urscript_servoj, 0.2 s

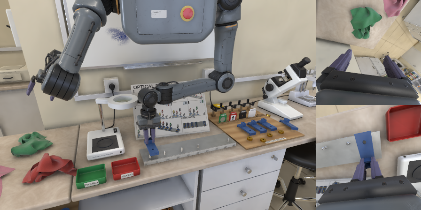R joints 2 9 -99 100 -11 -90 101, -27 81 81, 0 0 -100, -16 99 0, 18. L joints -41 17 33 129 14 -88 0, 191 593 257, 0 57 -82, -48 72 50, 94. Torso joints 578. Base. Camera -766 142 562, 91 -13 -39, -14 -99 -2
servoj([0.0305, 0.1643, -1.7349, 1.7368, -0.1969, -1.5734, 1.7702]) # right
rq_move(205) # right
servoj([-0.7204, 0.2959, 0.5783, 2.2503, 0.2419, -1.5377, 0.0028]) # left
rq_move(0) # left
set_torso([0.578])
set_base([0.000, 0.000, 0.0000])

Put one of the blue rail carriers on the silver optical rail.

servoj([0.0281, 0.1281, -1.7383, 1.6812, -0.1912, -1.5517, 1.7682]) # right
rq_move(255) # right
set_base([0.000, 0.000, 0.0001])
